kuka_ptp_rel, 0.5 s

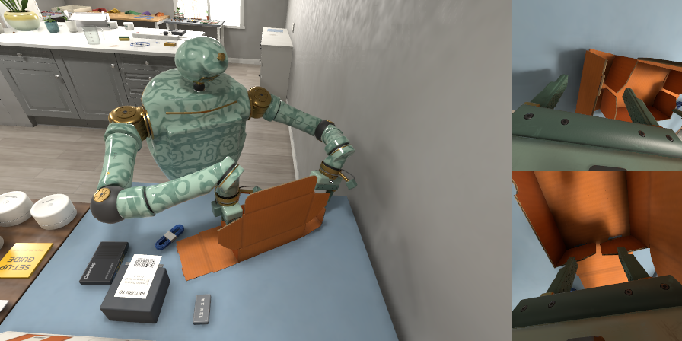R joints 93 22 -75 104 127 -128 39, 483 -56 84, 1 1 -100, 100 -7 1, 69. L joints 70 54 -47 106 121 -109 77, 528 243 83, 11 -36 -93, -6 -93 35, 93. Torso joints 209. Base. Camera 922 -243 690, -66 41 -63, 49 87 5

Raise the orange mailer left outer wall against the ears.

R: PTP_REL {A1 0.11, A2 -0.05, A3 -0.03, A4 0.02, A5 0.10, A6 -0.03, A7 0.11}
R: GRIP(70.2)
L: PTP_REL {A1 -10.47, A2 -1.18, A3 7.10, A4 -2.42, A5 0.84, A6 11.82, A7 -11.31}
L: GRIP(96.4)
